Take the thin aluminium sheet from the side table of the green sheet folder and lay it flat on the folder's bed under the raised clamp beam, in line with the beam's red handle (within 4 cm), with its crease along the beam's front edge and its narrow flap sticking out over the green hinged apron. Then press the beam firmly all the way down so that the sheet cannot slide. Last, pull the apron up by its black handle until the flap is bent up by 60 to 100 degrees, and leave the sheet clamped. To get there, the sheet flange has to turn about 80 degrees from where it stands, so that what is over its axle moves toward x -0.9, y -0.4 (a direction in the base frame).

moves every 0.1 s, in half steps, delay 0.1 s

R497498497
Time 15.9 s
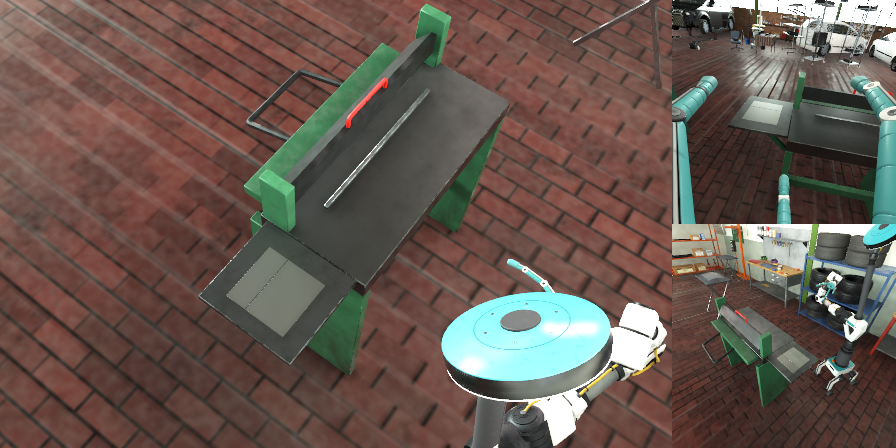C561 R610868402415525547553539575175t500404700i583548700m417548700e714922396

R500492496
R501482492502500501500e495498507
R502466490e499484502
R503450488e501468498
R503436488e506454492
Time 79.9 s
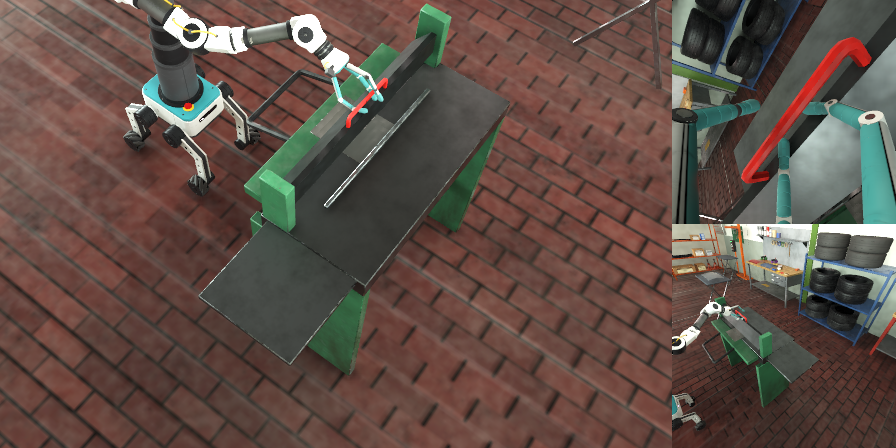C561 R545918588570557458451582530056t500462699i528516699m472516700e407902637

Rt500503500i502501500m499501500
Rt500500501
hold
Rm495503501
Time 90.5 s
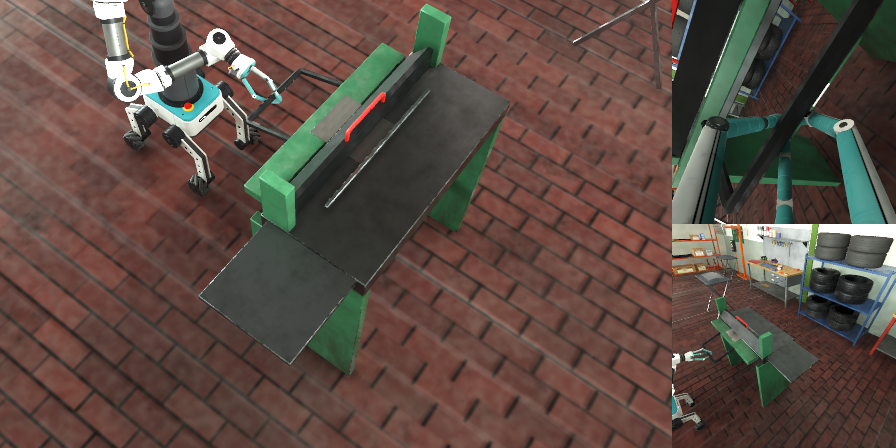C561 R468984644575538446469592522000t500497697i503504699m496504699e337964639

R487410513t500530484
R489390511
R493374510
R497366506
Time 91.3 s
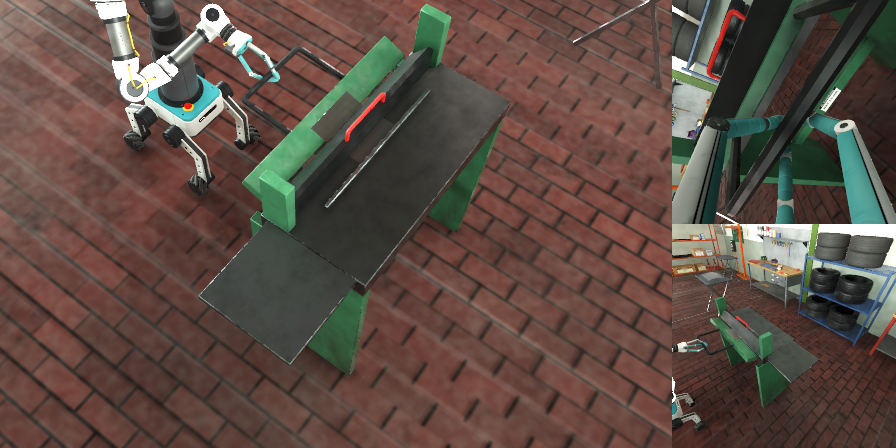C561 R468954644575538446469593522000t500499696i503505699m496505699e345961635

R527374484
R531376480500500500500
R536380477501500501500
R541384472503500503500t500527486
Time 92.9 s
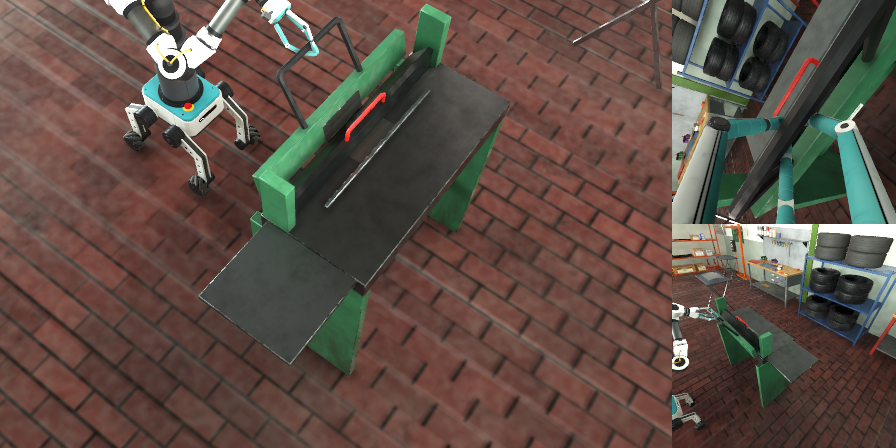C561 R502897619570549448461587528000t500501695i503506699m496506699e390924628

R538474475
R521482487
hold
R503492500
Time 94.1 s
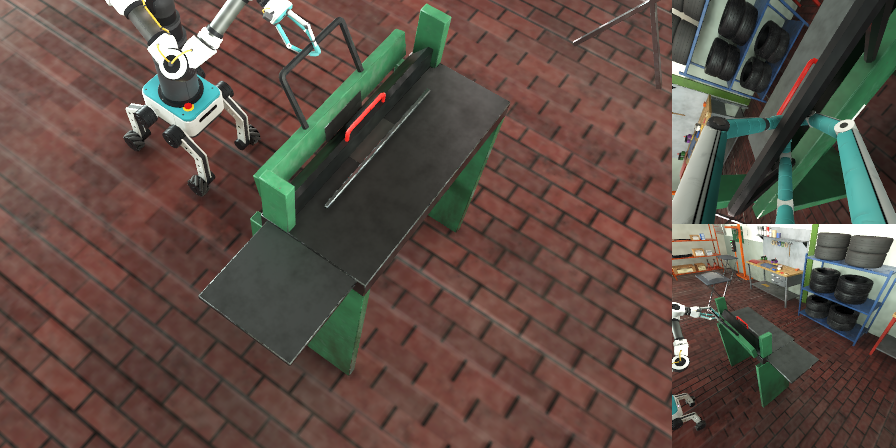C561 R500898621571547448462588528000t500499696i503505699m496505699e390924628

R402586575494500494500t500506498i484487492m516488492e424594507
R406594574494500494500t500520490i468480481m532480481
R413604569494500494500t500533483i458476472m542476472
R419610564496500493500m541477473
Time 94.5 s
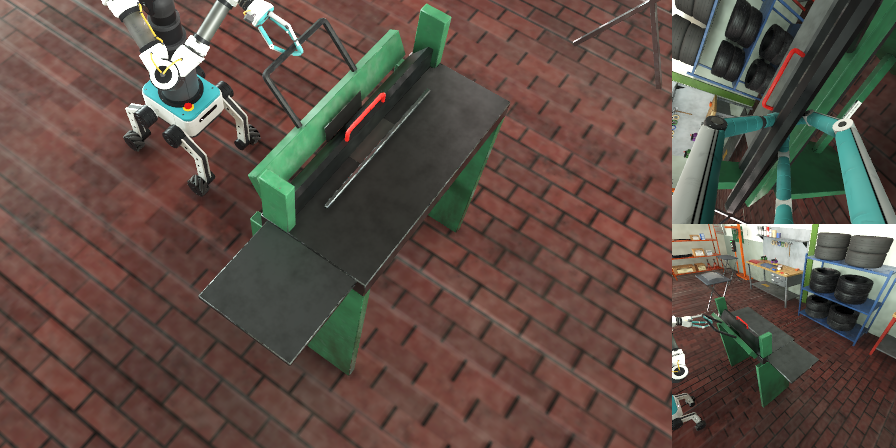C561 R485912632574541447467591524000t500495697i503502699m496502699e376940629

R426616559496500496500t500530485i460476473
R430622555497500497500
R437628550499500499500
R443632545
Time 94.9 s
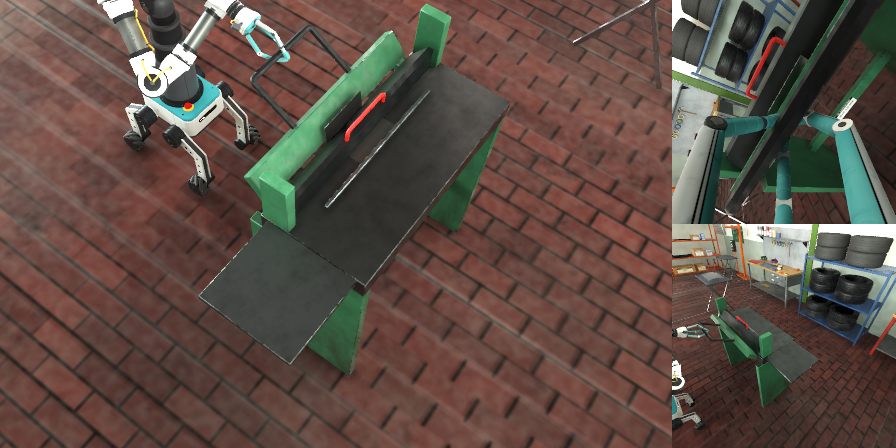C561 R475929639575537446470593522000t500496697i503502699m496502699e362951631

R451638539
R458640535
R467644529
R474646524
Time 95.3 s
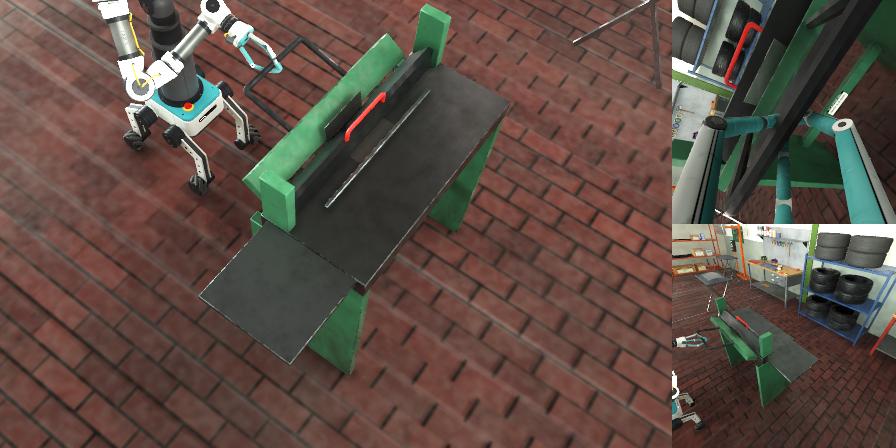C561 R469946643575537445471593522000t500496697i503502699m496502699e352957633

R482650516
R489650511
R496640507
R500626503
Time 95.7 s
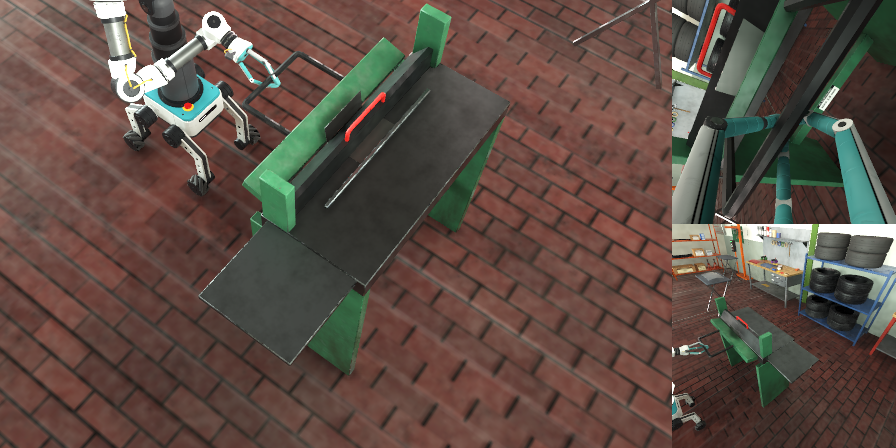C561 R467970644575537445470593522000t500496696i503502699m496502699e340962636

R503608500
R503586500
R501562501
R499538504
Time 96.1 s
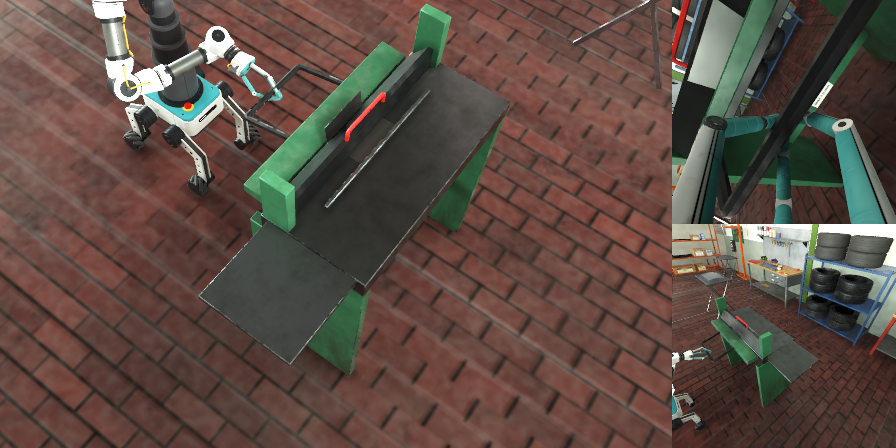C561 R468982644575537445470593522000t500496696i503502699m496502699e337964638

hold
hold
Rt500524489i465479478m535480478
R500498503500500500500t500516493i475485485m525485485
Rt500508497i485490492m515491492
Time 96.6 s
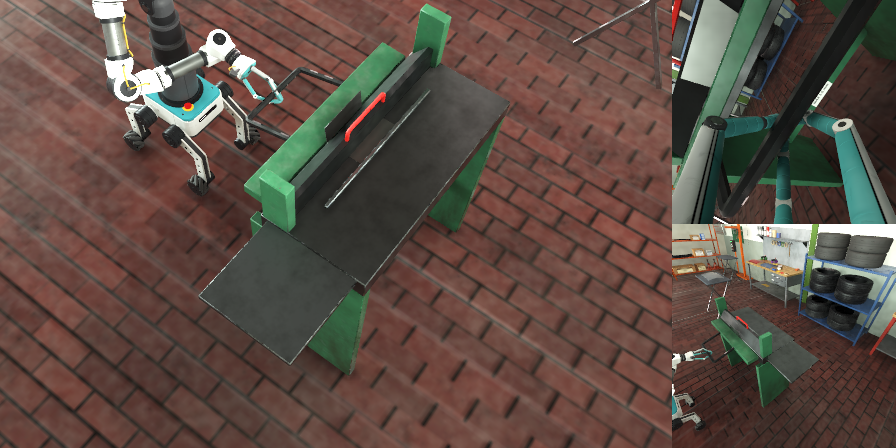C561 R469985643575537446470593522000t500496697i503502699m496501699e337964638

Rt500500501i496496497m504497497
Rt500498501i499498499m502499499
Ri498498498
hold
Rt500496501i503501500m498501500
R497498503t500481501i517510501m483510501
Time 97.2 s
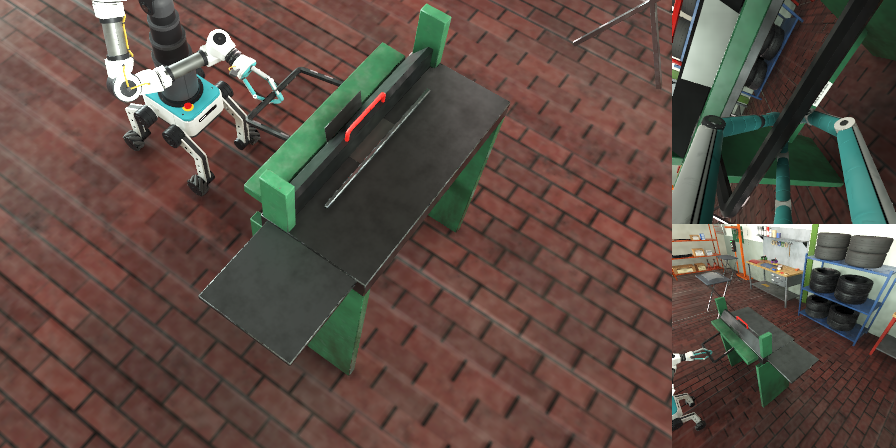C561 R469985643575537446470593522001t500491698i506502699m494502699e337964638

R497496503t500470501i530517501m470517501
Rt500471500i529517500m471517500
R499494504t500484500i517510500m483510500
Rm494504500
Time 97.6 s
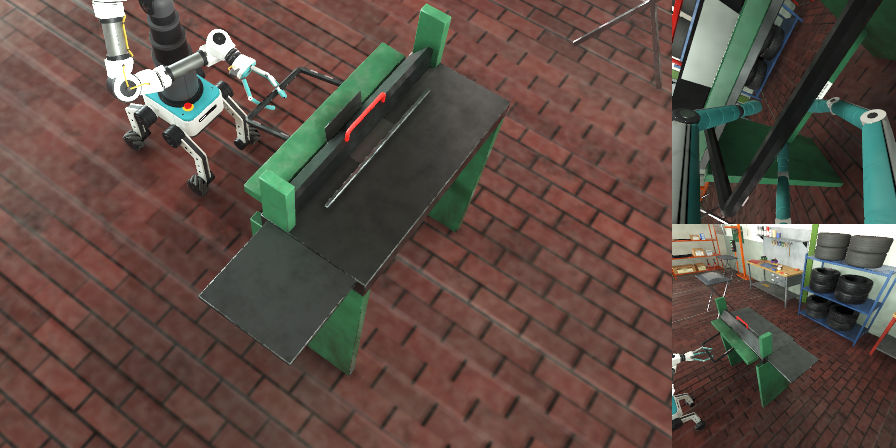C561 R469984643575537446470593522071t500458699i537520699m463520699e337964638

R499494504i501501500m499501500
Rm501501500
R497494503
Rt500501500i499500500
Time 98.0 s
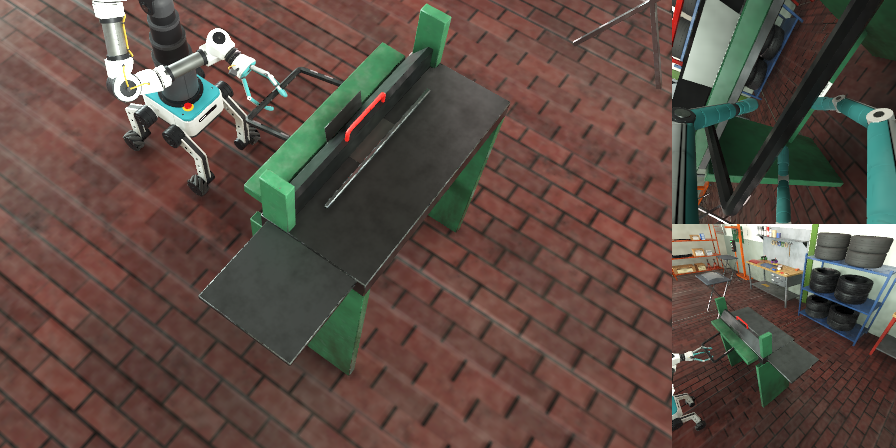C561 R469984644575537446470593522073t500457699i538521700m462521700e337964638

R496494504m501500500
R494494506
R490492510
R487490513
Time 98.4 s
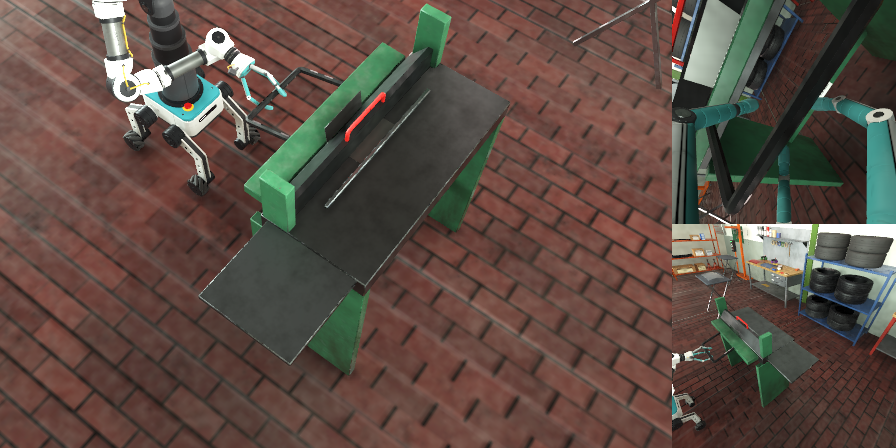C561 R468983644575537446470593522072t500458699i537521700m463521700e337964638

R475484520
R461478532
R450466540
R443454545
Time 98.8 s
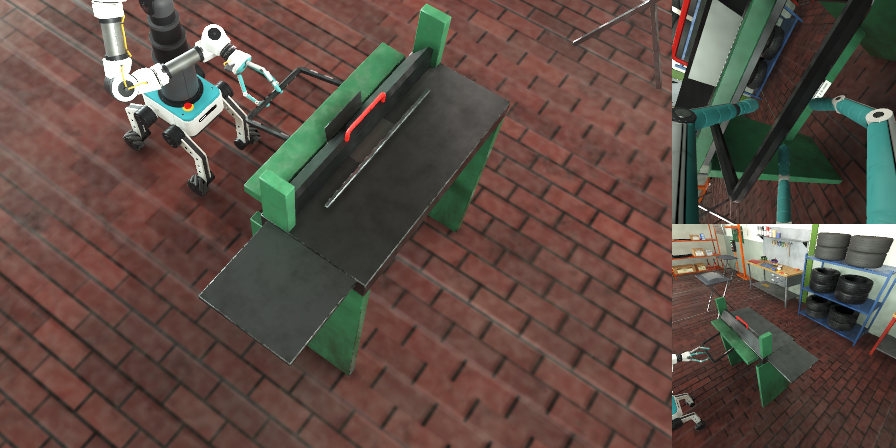C561 R464981647575537446470593522072t500458699i537521700m463521700e335964639

R444434543
R446418542
R458426532
R475452520
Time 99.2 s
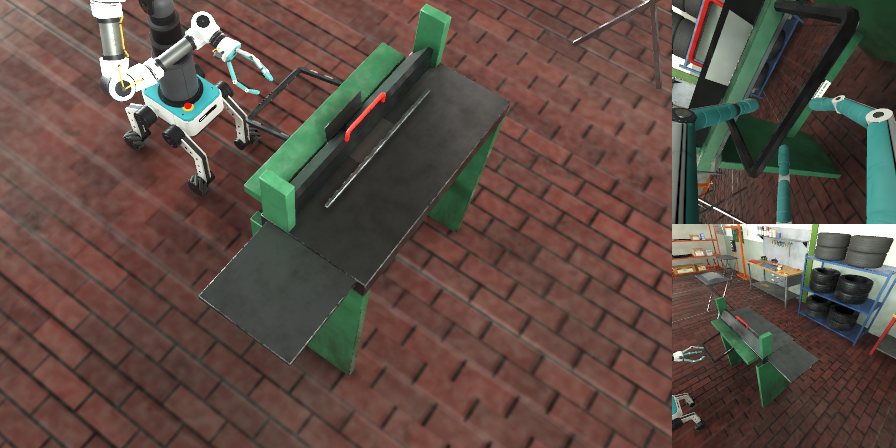C561 R454970654576537446470593522072t500458699i537521700m463521700e332965640

hold
R497490506
hold
hold
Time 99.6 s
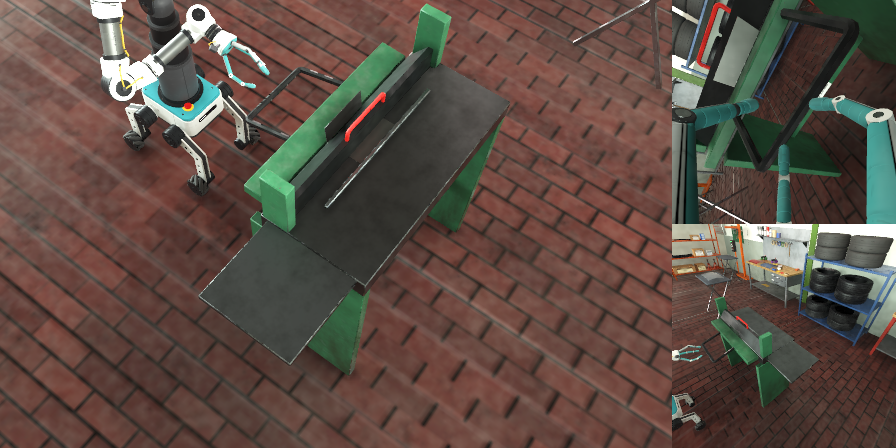C561 R453967655575537446470593522072t500458699i537521700m463521700e332965640

hold
hold
hold
R501498501
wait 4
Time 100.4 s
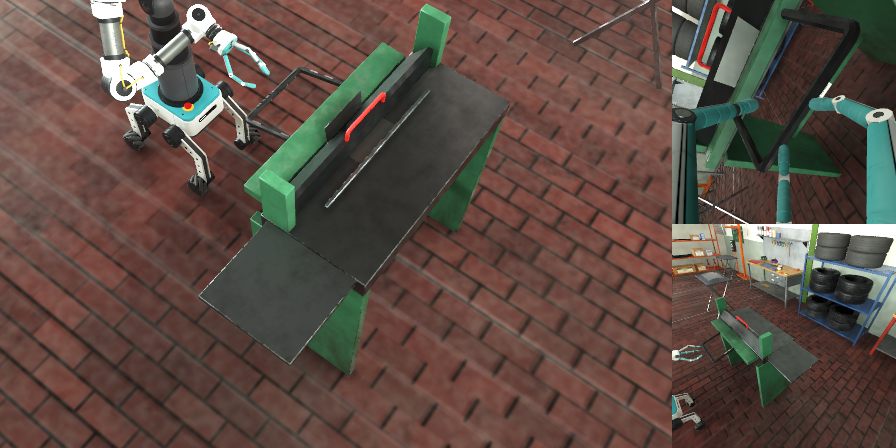C561 R453967655575537446470593522072t500458699i537521700m463521700e332966640

hold
hold
hold
hold
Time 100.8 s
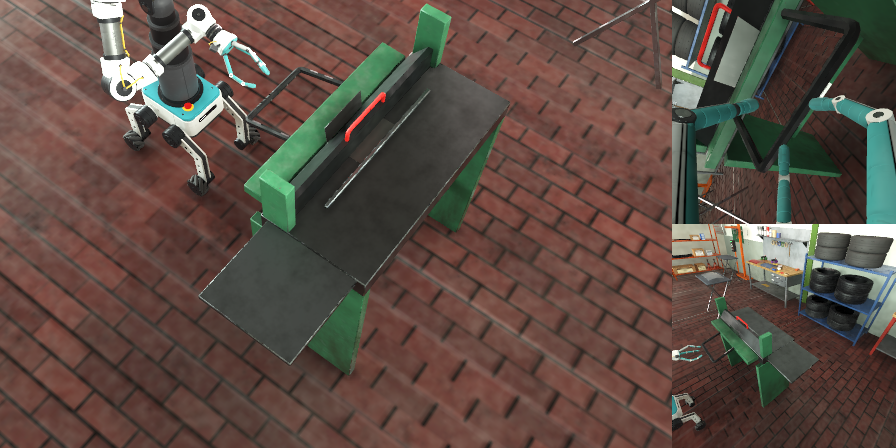C561 R453967655575537446470593522072t500458699i537521700m463521700e332966640

hold
hold
hold
hold
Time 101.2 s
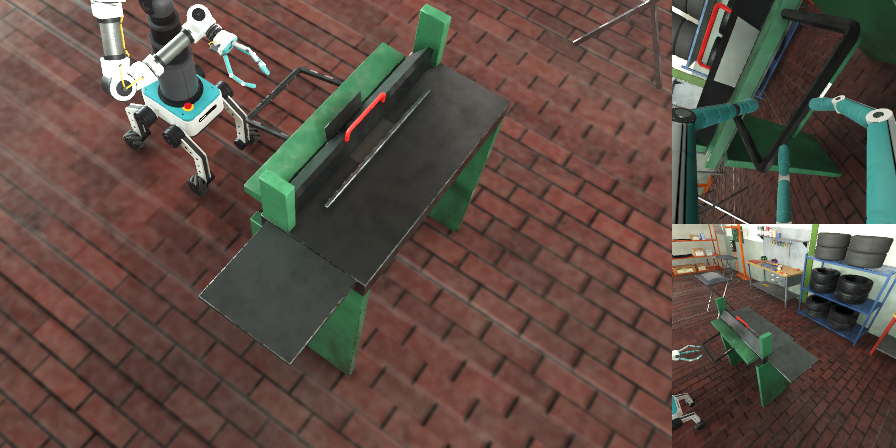C561 R453967655575537446470593522072t500458699i537521700m463521700e332966640

done
